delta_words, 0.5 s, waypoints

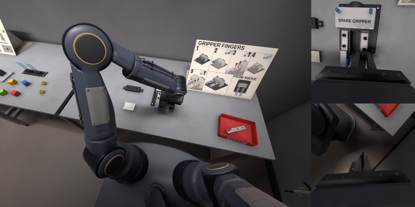R 442 446 -42, 1 100 0, 89 0 45, 4. L 72 576 360, -6 96 26, 97 12 -21, 20. Base. Head 13 58. Camera 644, 0 85 52, 100 0 0

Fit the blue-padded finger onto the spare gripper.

R right 0 close 4 L left 2 down 3 away 1 tipnear 2 tipright 6 close 20
